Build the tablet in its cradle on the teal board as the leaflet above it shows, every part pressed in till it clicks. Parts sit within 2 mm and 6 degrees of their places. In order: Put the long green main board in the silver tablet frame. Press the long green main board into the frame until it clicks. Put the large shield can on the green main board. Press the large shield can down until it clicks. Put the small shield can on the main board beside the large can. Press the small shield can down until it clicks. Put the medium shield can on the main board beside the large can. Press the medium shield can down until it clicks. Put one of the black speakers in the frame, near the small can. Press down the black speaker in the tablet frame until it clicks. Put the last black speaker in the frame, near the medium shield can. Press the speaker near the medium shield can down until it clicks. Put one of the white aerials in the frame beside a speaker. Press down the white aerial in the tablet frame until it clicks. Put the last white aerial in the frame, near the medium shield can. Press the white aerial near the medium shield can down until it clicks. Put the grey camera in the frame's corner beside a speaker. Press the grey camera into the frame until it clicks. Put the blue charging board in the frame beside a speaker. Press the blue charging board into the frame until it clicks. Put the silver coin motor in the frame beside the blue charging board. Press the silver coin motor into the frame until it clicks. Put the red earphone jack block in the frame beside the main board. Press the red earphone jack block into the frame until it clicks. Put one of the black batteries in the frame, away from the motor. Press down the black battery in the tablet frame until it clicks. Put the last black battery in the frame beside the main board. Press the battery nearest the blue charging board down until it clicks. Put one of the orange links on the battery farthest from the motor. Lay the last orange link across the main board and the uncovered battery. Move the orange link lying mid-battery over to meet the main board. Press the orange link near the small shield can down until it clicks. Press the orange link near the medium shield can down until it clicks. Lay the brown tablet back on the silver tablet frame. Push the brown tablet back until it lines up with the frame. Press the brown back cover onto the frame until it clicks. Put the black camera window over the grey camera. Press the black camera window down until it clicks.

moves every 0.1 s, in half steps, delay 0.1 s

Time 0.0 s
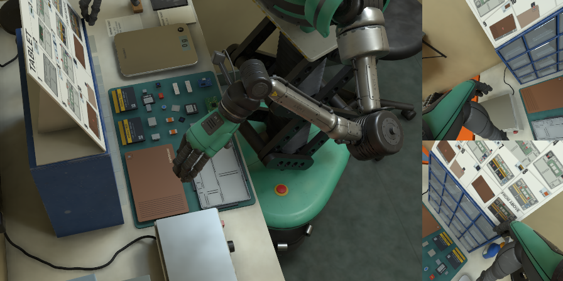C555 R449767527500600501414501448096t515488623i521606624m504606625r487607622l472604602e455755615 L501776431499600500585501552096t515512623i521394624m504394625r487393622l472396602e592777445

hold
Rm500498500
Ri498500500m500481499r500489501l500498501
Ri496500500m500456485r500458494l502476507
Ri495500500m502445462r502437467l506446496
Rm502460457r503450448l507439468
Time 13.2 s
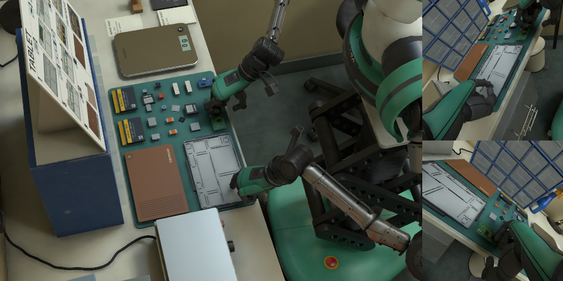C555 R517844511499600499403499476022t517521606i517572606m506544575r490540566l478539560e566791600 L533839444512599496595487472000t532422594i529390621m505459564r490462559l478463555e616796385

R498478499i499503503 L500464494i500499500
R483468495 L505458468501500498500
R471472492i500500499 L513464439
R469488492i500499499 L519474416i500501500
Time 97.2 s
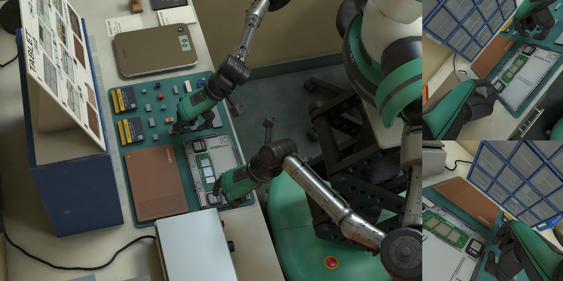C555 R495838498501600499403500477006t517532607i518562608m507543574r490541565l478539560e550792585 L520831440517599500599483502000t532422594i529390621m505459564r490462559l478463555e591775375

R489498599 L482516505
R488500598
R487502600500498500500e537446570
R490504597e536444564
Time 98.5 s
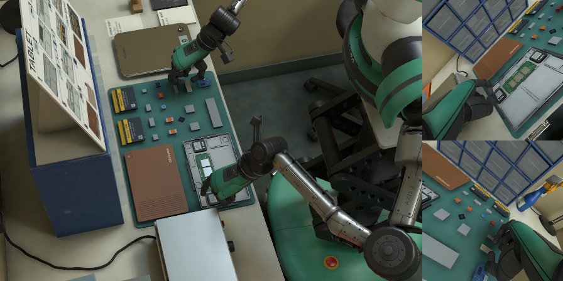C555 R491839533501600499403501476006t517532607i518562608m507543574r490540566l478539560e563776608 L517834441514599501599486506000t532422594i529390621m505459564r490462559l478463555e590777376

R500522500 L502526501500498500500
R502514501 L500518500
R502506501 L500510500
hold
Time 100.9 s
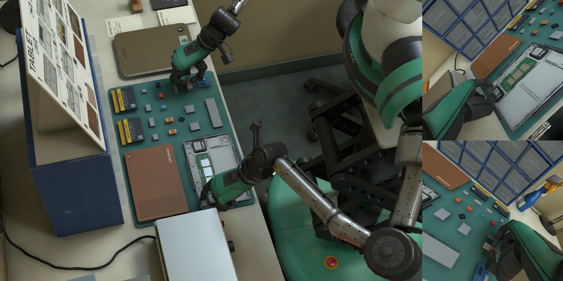C555 R491839530501600499403501476002t517534607i518557608m507544564r490541558l478541552e562778607 L517838441514599501599486507000t532422594i530391622m505459564r490462559l478463555e591779377

R506490410 L514464495500512494500i499500500
R505494400 L531464494501522490500
R506498394e453546423 L545468494501528488500i500499499
R506502394e456540417 L553474488500528485500
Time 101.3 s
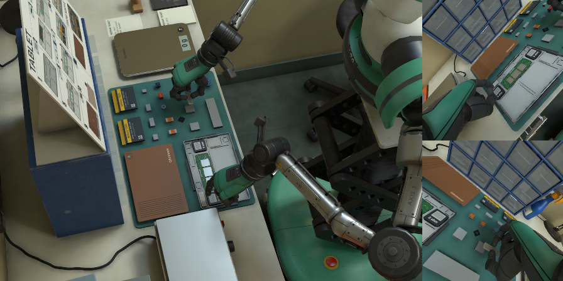C555 R492838509501600499403501476002t517534607i518557608m507544564r490542558l478541552e553788593 L523830440519598499598481494000t532422594i529391622m505459564r490462559l478463555e594773374

R506504394500502500500e462538413 L556482478498526485500
R508504394e467534408 L550486470497526487500
R508508394e472528407 L535492464497528487500
R505510398e477522409 L516494463499526487500
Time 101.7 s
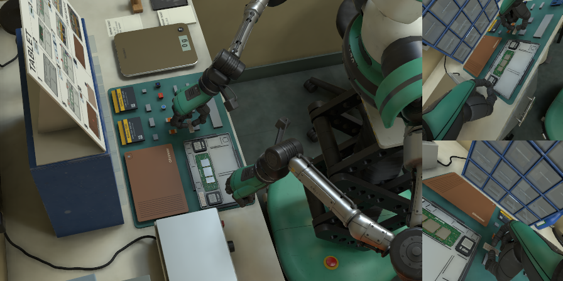C555 R494839490501600500403501477002t517534607i518557608m507544564r490542558l478541552e546795574 L533827435527596493593472478000t532422594i529391621m505459564r490462559l478463555e601765369

R506514419e486516423 L505498474500516492500
R504516441499502502500e492510446
R502512469e498506470
hold
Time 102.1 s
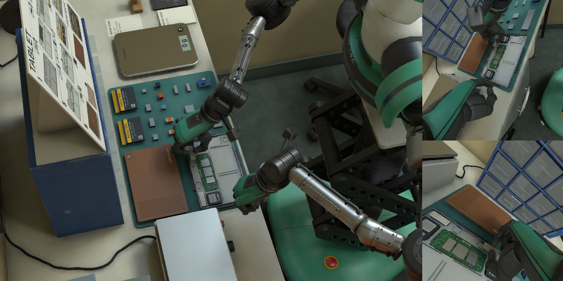C555 R494842473501600500403501477002t517534607i518557608m507544564r490542558l478541552e544797561 L534827430530595490589468468000t532422594i529390621m505459564r490462559l478463555e602763369

R502500501
hold
hold
R499504502
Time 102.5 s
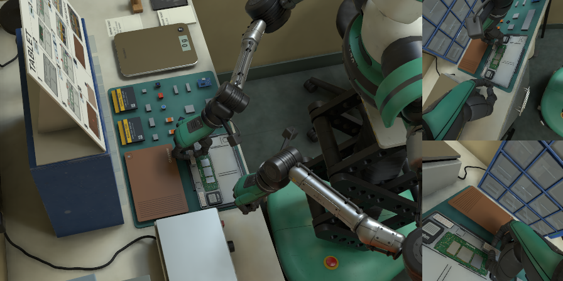C555 R494842473501600500403500478002t517534607i518557608m507544564r490542558l478541552e544798561 L534827430530595490589468469000t532422594i529390621m505459564r490462559l478463555e602763369

R499508502
R501510502
R502506501
R500502500
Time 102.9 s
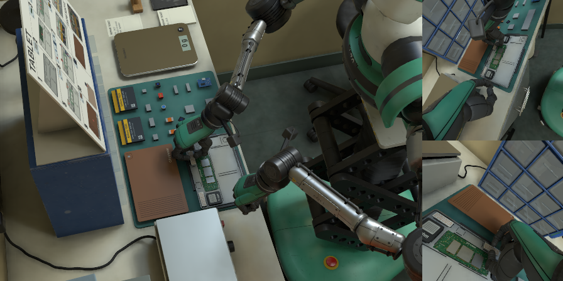C555 R495844474501600499403500478002t517534607i518557608m507544564r490542558l478541552e544798561 L534827430530595490589468469000t532422594i529390621m505459564r490462559l478463555e602763369

hold
hold
Rt500502499i500498499 L500500500498500499500
R501502498t500500499i500500501
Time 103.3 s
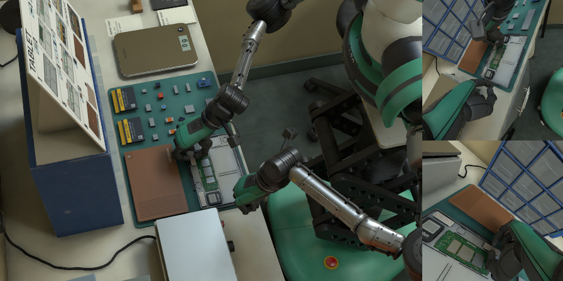C555 R495844474501600499403500478002t517534607i518557608m507544564r490542558l478541552e544798561 L534827430530595490589468469000t532422594i529390621m505459564r490462559l478463555e602764369

Rt500499500i500501500
R500500500t500498500i500502500 L500500500
R500490500t500497500i499503500
R498478506t500497500i499504500 L499500504
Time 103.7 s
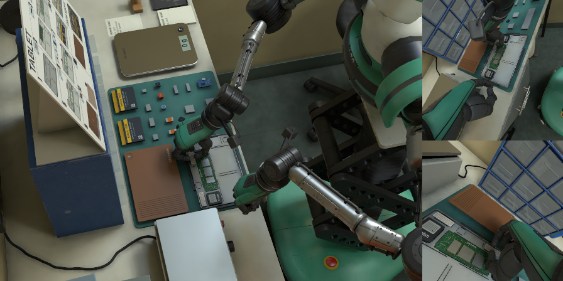C555 R495844473501600499403500478004t517532607i519558608m507544564r490542558l478541552e544798561 L534827430531595489589468469000t532422594i529390621m505459564r490462559l478463555e602764369

R488474528i499505500m500499503r500500502l500500502 L488500528501500504500
R476480556m500500506r500498503l500500503 L474500555502498509500
R468488578m500499507r500499506l500499503 L460502572504498509500
R465492588500498500500t500501500i500501500m500500506l500500503e508476571 L448504575504498509500e432546535
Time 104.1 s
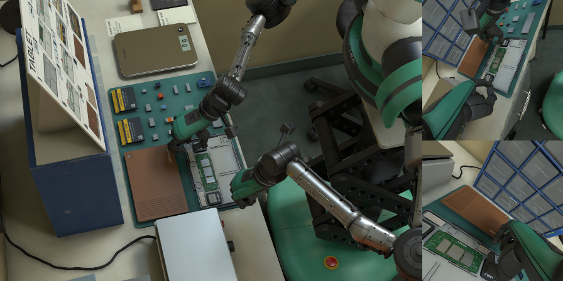C555 R490839484500600499403500478009t517530607i518563608m507544570r490540561l478541555e545796570 L529828440526596491591472469000t532422594i529390621m505459564r490462559l478463555e594770372

R465494590l501498503e510472571 L442506573503496511500
R463492589m499500502r500500502l501499503e513472566 L441508571503496511500
R464496592r500500502l501499503e516474562 L441512571503498511500
R462496591m500500501e517472559 L440514567503498511500
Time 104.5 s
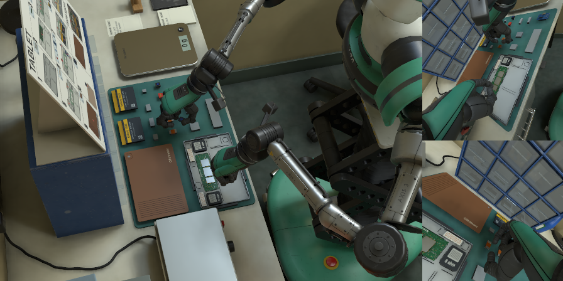C555 R483838503500600500403500477008t517531607i518564608m506543573r490540565l479539559e547790584 L516830456520598494593479471000t532422594i529390621m505459564r490462559l478463555e580780382

R463498589501498498500l500500501 L452520553503496511500
R463498589 L465520538503496511500
R465500590 L485516519
R465502588 L496506505
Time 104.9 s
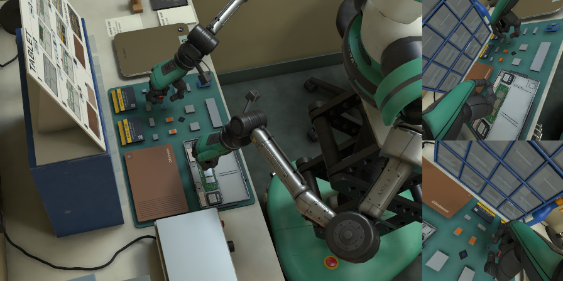C555 R476838520501600500403501476008t517531607i518564608m506543574r490540566l479539560e552784595 L508833464514599496595485473000t532422594i529390621m505459564r490462559l478463555e574785389

R472506573
R481508553
R490506528
hold
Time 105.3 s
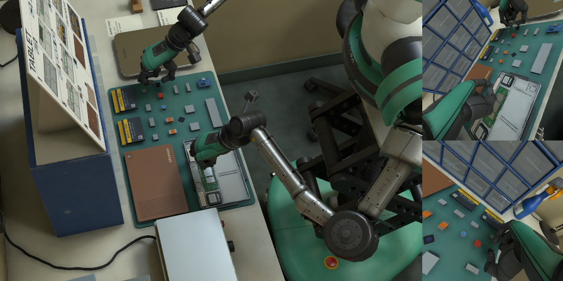C555 R470839534501600500403501476008t517531607i518564608m507543574r490540566l479539560e554781599 L508834464514599496595486473000t532422594i529390621m505459564r490462559l478463555e574785389

hold
R500498500
L498500508
L486504542
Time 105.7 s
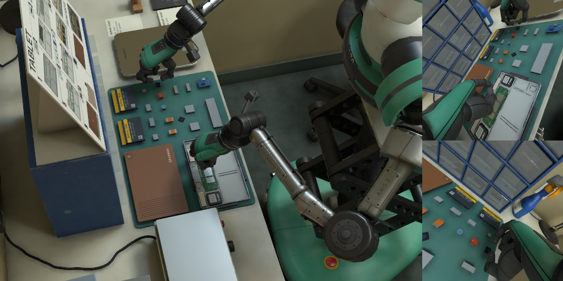C555 R470839534501600500403501476008t517531607i518564608m507543574r490540566l479539560e554781599 L508834465514599496595486473000t532422594i529390621m505459564r490462559l478463555e574785390

L475510574
L482514559
L494518523
L500518500
